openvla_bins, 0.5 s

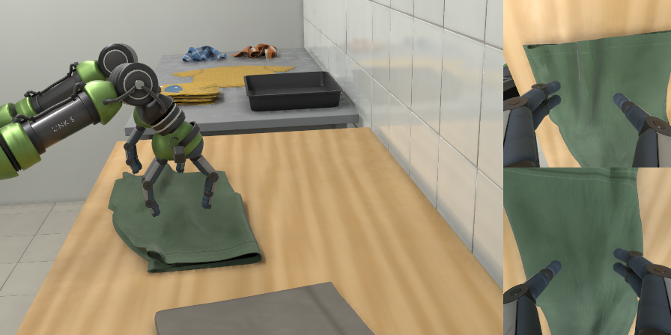R -129 65 1245, 2 95 30, -97 8 -22, 77, tips 0 -47 145, 12 46 147, -12 46 147. L -201 -4 1466, 1 95 31, 99 2 -11, 77, tips 0 48 145, 12 -46 147, -12 -46 147. Base. Camera 500, -5 -95 -31

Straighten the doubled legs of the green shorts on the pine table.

128 128 128 128 128 128 156 128 128 128 128 128 128 128 128 128 162 118 132 129 125 120 157 128 128 128 128 128 128 128 128 128 128 128 128
